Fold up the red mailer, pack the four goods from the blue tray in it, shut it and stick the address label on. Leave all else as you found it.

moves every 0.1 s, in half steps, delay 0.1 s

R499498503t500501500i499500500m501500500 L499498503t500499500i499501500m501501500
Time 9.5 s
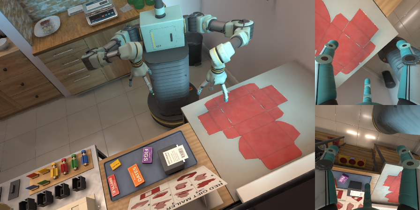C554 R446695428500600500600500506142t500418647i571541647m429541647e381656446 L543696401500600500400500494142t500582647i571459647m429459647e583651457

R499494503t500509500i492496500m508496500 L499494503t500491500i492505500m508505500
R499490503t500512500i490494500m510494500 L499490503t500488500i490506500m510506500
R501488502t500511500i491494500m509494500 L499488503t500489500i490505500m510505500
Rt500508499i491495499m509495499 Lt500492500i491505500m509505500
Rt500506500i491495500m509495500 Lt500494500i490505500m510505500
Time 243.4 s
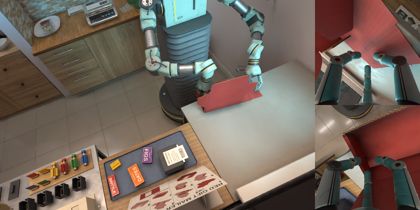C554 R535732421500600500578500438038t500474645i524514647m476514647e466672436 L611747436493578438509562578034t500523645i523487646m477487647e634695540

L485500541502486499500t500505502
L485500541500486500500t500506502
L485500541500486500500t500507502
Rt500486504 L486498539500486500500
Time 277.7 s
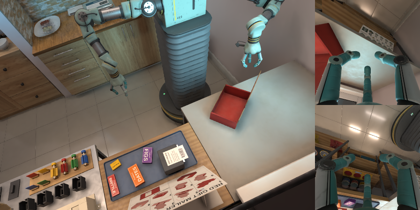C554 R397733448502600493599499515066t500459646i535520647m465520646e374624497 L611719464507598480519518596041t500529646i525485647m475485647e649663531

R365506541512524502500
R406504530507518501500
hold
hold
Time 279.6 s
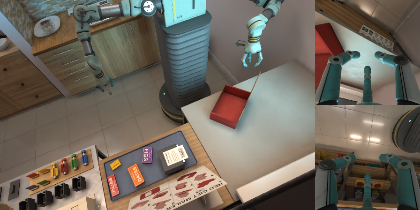C554 R373733455501600500600499499066t500459646i535520647m465520646e374620501 L611717463507598480519518596041t500529646i525485647m475485647e649662531

R501452502e500456496 L502452504e498454501
R502470504
L501486502501500502500
hold
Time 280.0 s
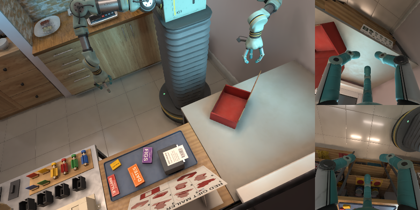C554 R373726455501600500600499499066t500459646i535520647m465520646e374613500 L611710464507598480519518596041t500529646i525485647m475485647e649655532

L501496502
R501494502
hold
hold
hold
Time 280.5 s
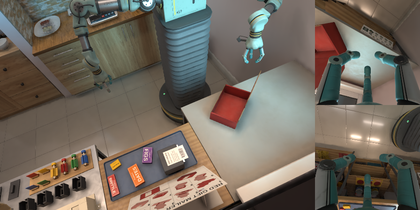C554 R373726455501600500600499499066t500459646i535520647m465520646e374612500 L611710464506598481519518596041t500529646i525485647m475485647e649655532

B501495505
B504486514
B508476525
B512468535
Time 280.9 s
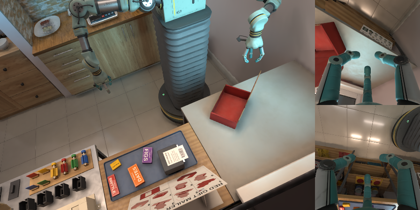C554 R373725450500600500600500502066t500459646i535520647m465520646e373612497 L611710465506598480517518597041t500529646i525485647m475485647e647655533

B515459544
B518452551
B520446558
B522442562
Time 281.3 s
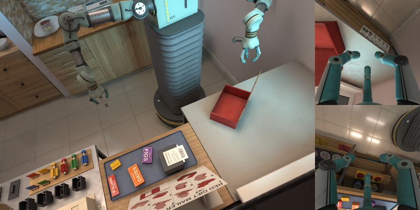C554 R372726420501600500599499515066t500459646i535520647m465520646e366613469 L606710466509598482504518598041t500529646i525485647m475485647e634655538

B523440565
B524439567
B524439567
B523441564
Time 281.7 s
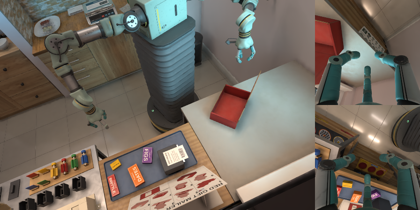C554 R378726378501600500594499534066t500459646i535520647m465520646e364613426 L599710468513598484485518597041t500529646i525485647m475485647e614655544

B521445559
B519450554
B516456547
B513464539
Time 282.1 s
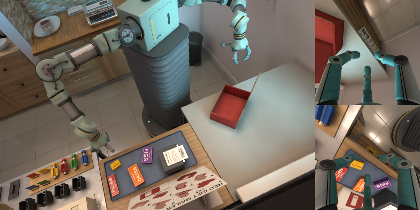C554 R391726341501600501587499549066t500459646i535520647m465520646e368612386 L593710468515598486468518593041t500529646i525485647m475485647e594655546

B509473529
B506483519
B503492508
hold
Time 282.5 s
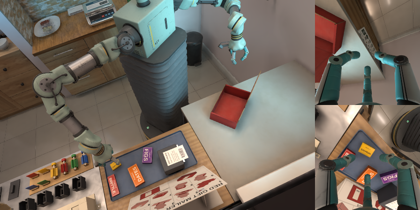C554 R398726326501600501583499556066t500459646i535520647m465520646e373612365 L590710468516598488461518590041t500529646i525485647m475485647e583655547

hold
hold
hold
hold
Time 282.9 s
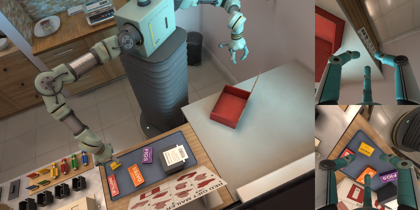C554 R398725327500600500583499556066t500459646i535520647m465520646e374612365 L590710468516598487461518590041t500529646i525485647m475485647e583655546

hold
hold
hold
hold
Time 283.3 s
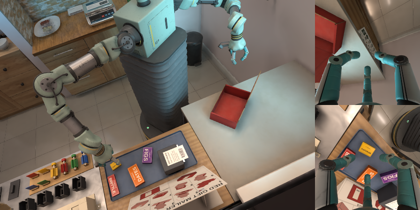C554 R398726327501600501583499556066t500459646i535520647m465520646e374612364 L590710468516598488462518591041t500529646i525485647m475485647e583655545

R494528501 L499498503
R488560497
R484582494498498501500
R485584496
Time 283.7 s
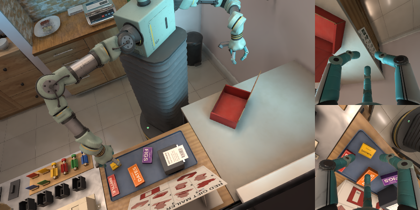C554 R398731326501600501583499556066t500459646i535520647m465520646e374615363 L590710468516598487461518591041t500529646i525485647m475485647e583655545

R488574497
R492560501
R494546502
R497534503
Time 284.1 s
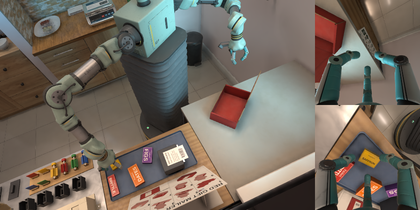C554 R396743325500600500582500557066t500459646i535520647m465520646e378623360 L590710468516598488461518591041t500529646i525485647m475485647e583655545

R500522500
R501510497
R503504492
R504502489
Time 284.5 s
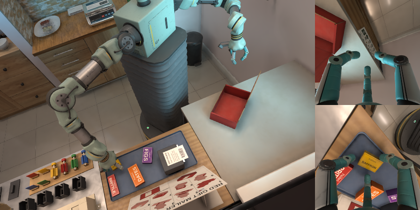C554 R396747325500600500582500557066t500459646i535520647m465520646e379627358 L590710468516598488461518591041t500529646i525485647m475485647e583655545

R503502492
R501504497
R501506502
R500506504
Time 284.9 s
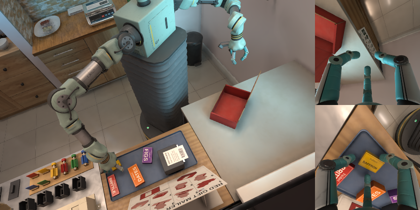C554 R396748324500600500582500557066t500459646i535521647m465520646e380629358 L590710468516598488461518591041t500529646i525485647m475485647e583655545

R498504505
hold
hold
Rt500504500i496498500m504498500
hold
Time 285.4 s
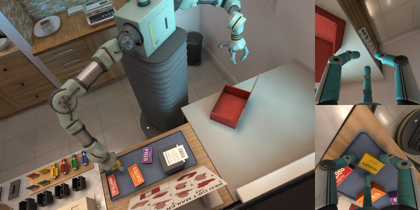C554 R396749324500600500582500557066t500459646i535521647m465520646e380629358 L590710468516598488461518591041t500529646i525485647m475485647e583655545

Rt500504500i496497500m504498500
Rt500504500i496497500m504498500
Rt500504500i496497500m504498500
Rt500504500m503498500
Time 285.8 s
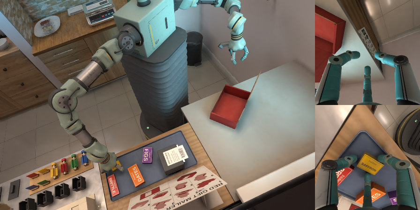C554 R396749324500600500582500557057t500463646i531518647m469518647e380629358 L590710468516598488461518591041t500529646i525485647m475485647e583655545

Rt500505499i493496498m507496498
Rt500502500i499500500m501499500
Rt500504499i493497498m506496498
Rt500513496i483491493m517491493
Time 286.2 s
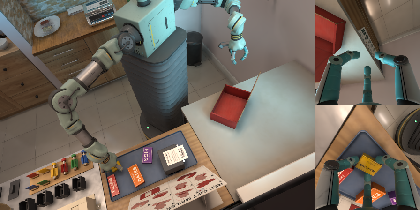C554 R396749324500600500582500557047t500468646i527515646m473515646e380629358 L590710468516598488461518591041t500529646i525485647m475485647e583655545

Rt500523491i471484485m529484485
Rt500525488i468482481m532482481
Rt500524489m531483482
hold
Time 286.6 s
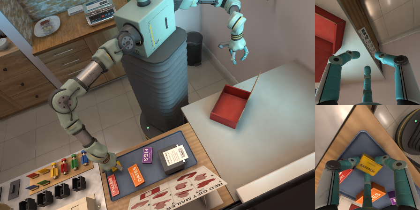C554 R396749324500600500582500557041t500472645i525513645m475514645e380629358 L590710468516598488461518591041t500529646i525485647m475485647e583655545

hold
R501456502
R501414502
R503368503
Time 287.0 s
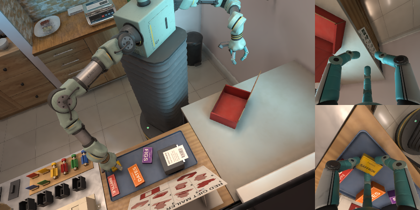C554 R396746324500600500582500557040t500472645i525513645m475514645e380629358 L590710468516598488461518591041t500529646i525485647m475485647e583655545

R516346511
R552360525500496500500
R594392540500494500500
R632436554502490499500
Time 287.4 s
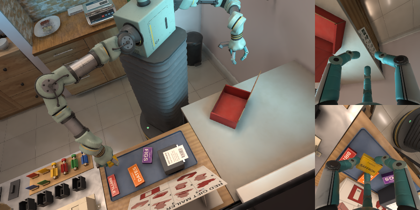C554 R400725326500600499582500557040t500472645i525513645m475514645e374614364 L590710468516598487461518590041t500529646i525485647m475485647e583655545

R653466560500490500500e517526479
R663486564500488500500e527554466
R666492565500488500500e535580461
R667496567500488500500e547598453
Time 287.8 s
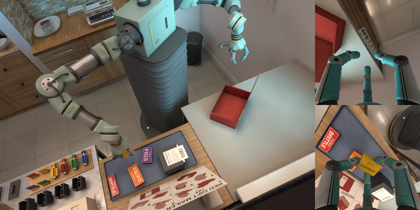C554 R423720334500600500579500562040t500472645i525513645m475514645e376614362 L590710468516598488461518591041t500529646i525485647m475485647e583655545

R665498568500490500500
R667494567499490498500
R667494567499490498500
R667496567499488498500e620634454
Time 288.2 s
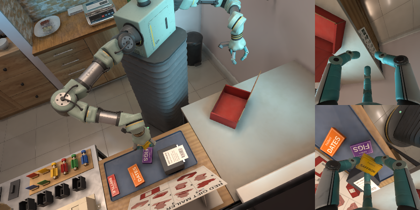C554 R449720344500600500575500566040t500472645i525513645m475514645e384630355 L590710468516598487461518591041t500529646i525485647m475485647e583655545

R667496567500488500500
R668496566498488501500
R669496568498488501500
R669496568497488499500
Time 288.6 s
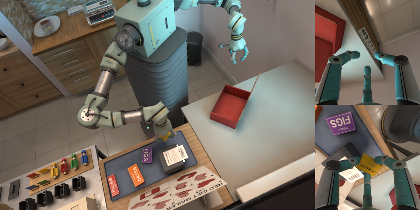C554 R475720354500600500571500571040t500472645i525513645m476514645e402649348 L590710468516598488461518591041t500529646i525485647m475485647e583655545

R667496569499488498500i468484481m531484482
R667496567499488498500
R667496567500488500500
R667496567500488500500
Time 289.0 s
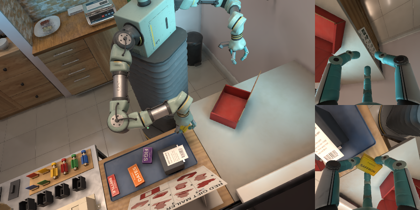C554 R501720364500600500566500575040t500472645i524514645m475514645e430661346 L590710468516598488461518591041t500529646i525485647m475485647e583655545

R667496569500488500500e682526543
R666496570499490498500
R664496575499490498500
R658498582499490498500
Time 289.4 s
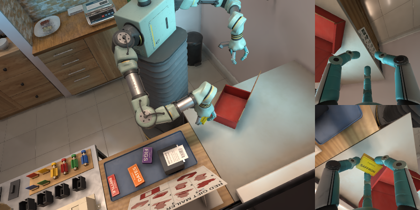C554 R528720374499600500561500579040t500472645i524514645m475514645e458665351 L590710468516598487461518590041t500529646i525485647m475485647e583655546

R652500593499490498500
R640502607499490498500e649506601
R631502620499492498500e638506612
R620504631499494498500e627504621
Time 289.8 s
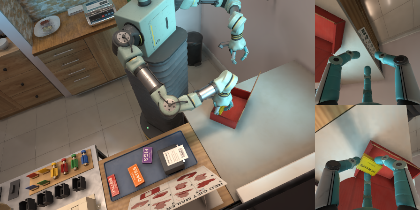C554 R552720388499600500557500582040t500472645i524514645m475514645e483666363 L590710468516598487461518590041t500529646i525485647m475485647e583655546

R609508636499494498500e618502630
R594524631
R579544616499496498500
R553574582
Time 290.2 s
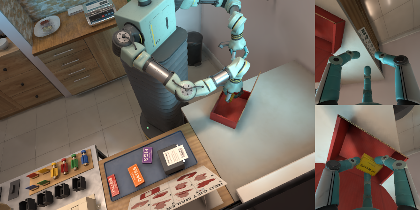C554 R569723409499600500555500584040t500472645i524514645m475514645e502666382 L590710468516598487461518590041t500529646i525485647m475485647e583655546

R529596546
R508606518
R500604504
R496590500
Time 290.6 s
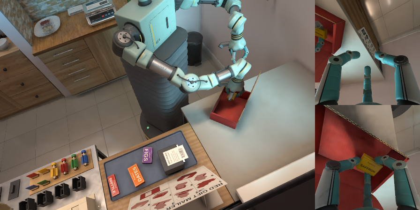C554 R575737417499600500554500584040t500472645i524514645m475514645e508671396 L590710468516598487461518590041t500529646i525485647m475485647e583655545

R495570498
R496542500
R496520500
hold
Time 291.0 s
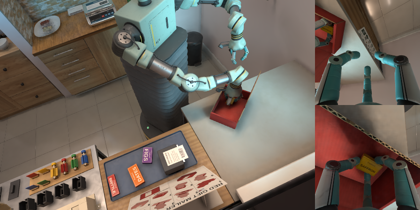C554 R575748417500600500554500584040t500472645i524514645m475514645e507675402 L590710468516598487461518590041t500529646i525485647m475485647e583655545

hold
hold
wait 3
R494496496
hold
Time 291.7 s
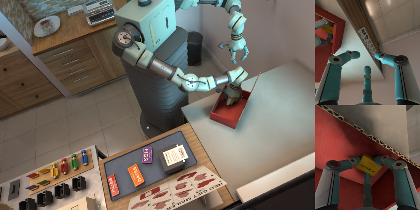C554 R575749417500600500554500584040t500472645i524514645m475514645e507676402 L590710468516598487461518590041t500529646i525485647m475485647e583655545

Rt500522490i468484481m532485482
hold
R496496500
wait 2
R502496510
R508496518t500517493i474488487m525488488
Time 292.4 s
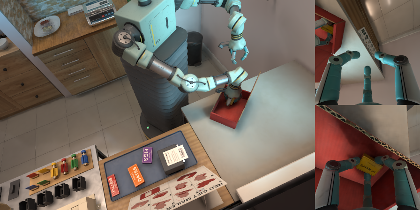C554 R575749416500600500554500584040t500472645i525514645m476514645e507676401 L590710468516598487461518590041t500529646i525485647m475485647e583655545

R509494520t500506498i491496497m509496497
Rt500499500i501500500m499500500
Rt500498500i501501500m499501500
Rt500497500i502501500m498501500
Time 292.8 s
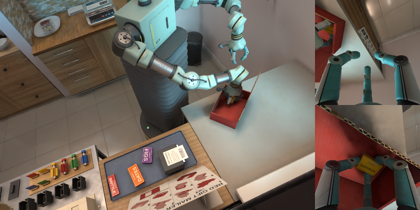C554 R576748419500600500554500584044t500471645i527515646m474515646e508675404 L590710468516598487461518590041t500529646i525485647m475485647e583655545

Rt500496500i502502500m498502500
Rt500495501i504503500m496503500
R496494502t500496501i504503500m496503500
R496492502t500497501i503502501m497502501
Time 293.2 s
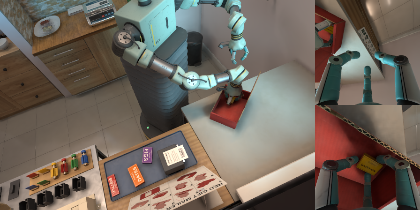C554 R576748419500600500554500584053t500466646i530517646m471517646e508675404 L590710468516598487461518590041t500529646i525485647m475485647e583655545

R496476502t500498501
R496454500
R496414500t500499500
R492382492
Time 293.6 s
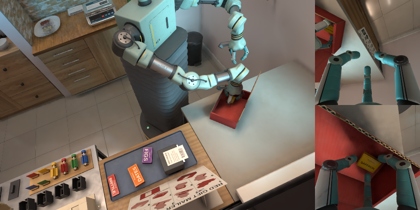C554 R576745419500600500554500584058t500463647i532519647m468519647e508674403 L590710468516598487461518590041t500529646i525485647m475485647e583655545

R473372468
R450384435
R424414400
R406444375
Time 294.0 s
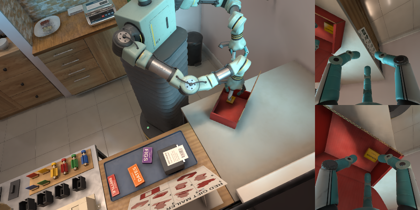C554 R573727414501600500554500584058t500463646i532519647m468519647e506670393 L590710468516598487461518590041t500529646i525485647m475485647e583655545

R393464364m499500500
R385476362t500499500i501501500
R377482368
R370486376t500498500i502501500m498501500
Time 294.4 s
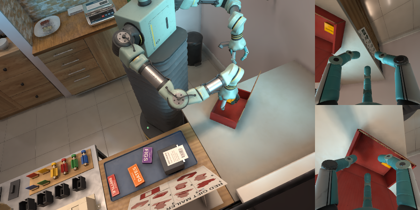C554 R557721393501600500554500584059t500463646i532519647m468519647e492668373 L590710468516598487461518591041t500529646i525485647m475485647e583655545

R359490387501498502500
R352494394t500498500i502501500m498501500
R347498403e348498431
R343500409t500497500i502501500m498501500e343498444
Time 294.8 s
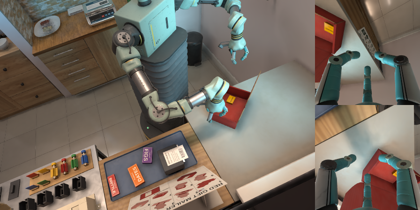C554 R536720376501600500553500585063t500461646i534520647m466520647e471667357 L590710468516598487461518590041t500529646i525485647m475485647e583655546

R341502415t500498500
R340502417t500497500i503501500m497501500
R340502417i502501500m498501500
R340502417t500498500i503501500m497502500
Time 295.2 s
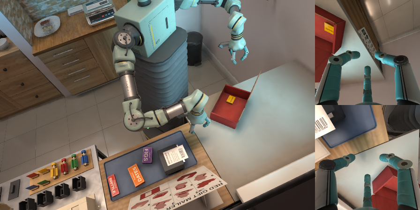C554 R512721362500600500553500585068t500458646i536521647m464521647e446666349 L590710468516598487461518590041t500529646i525485647m475485647e583655546

R341502416i502501500m498501500
R341502416t500498500i502502500m498502500
R341502416t500498500
R341502416t500497500i502502500m498501500
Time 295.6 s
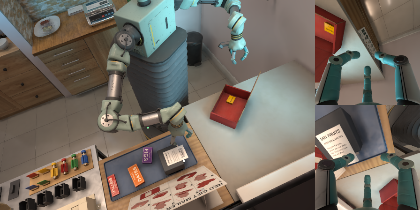C554 R487722349500600500553500585073t500456646i538522647m462522647e420660347 L590710468516598487461518591041t500529646i525485647m475485647e583655546

R341500416i502501500m498501500
R341500416498498501500t500497500i503501500m497501500
R341500416m498501500
R341500416t500498500i502501500m498501500
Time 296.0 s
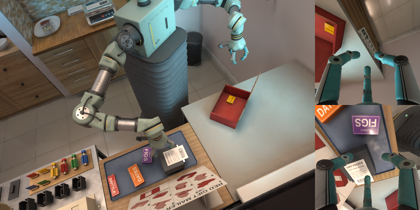C554 R463722336500600500553500585078t500453646i541524647m459523647e398648350 L590710468516598487461518591041t500529646i525485647m475485647e583655546

R341500416
R342500418t500498500i502501500m498501500
R353500422
R370498432
